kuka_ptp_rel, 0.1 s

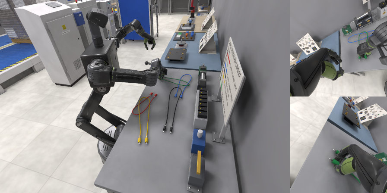R joints 77 -2 -96 81 -121 50 -148, 436 195 15, -1 -1 -100, 50 87 -1, 10, tips 15 33 124, 24 58 126, 6 59 125, -10 40 64, -21 39 58. L joints 87 85 -55 138 83 -91 55, 352 309 254, 0 -1 -100, -100 -6 0, 24, tips 15 -28 124, 24 -66 126, 6 -67 125, -10 -40 66, -22 -39 60. Torso joints 419. Base. Camera 369 -1012 749, -6 79 -61, 100 2 -8

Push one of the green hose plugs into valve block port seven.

R: GRIP(0.0)
R: SET_index({index_x -0.1, index_y -1.5, index_z -1.1})
R: SET_middle({middle_x -0.1, middle_y -1.6, middle_z -1.2})
R: SET_ring({ring_x 0.0, ring_y 0.0, ring_z -1.8})
R: SET_little({little_x 0.1, little_y 1.1, little_z -1.7})
